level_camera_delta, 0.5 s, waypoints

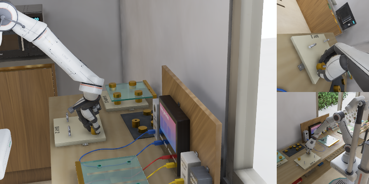R -218 785 1744, 27 94 19, -56 -1 83, 29, tips 22 39 177, 33 88 178, 10 90 178, -15 61 79, -31 60 72. Base. Camera 829, -1 34 94, 100 3 0

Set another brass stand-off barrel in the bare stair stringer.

R520446512500500500519t499491500i500514500m500511500r500498505l501498503 B500500500
